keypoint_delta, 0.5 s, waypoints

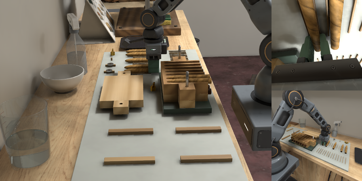R 47 525 1419, 0 100 0, 1 0 100, 17. Base. Camera 557, -1 40 92, 100 3 0

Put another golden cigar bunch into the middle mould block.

R563364395500499505500499496 B500500500
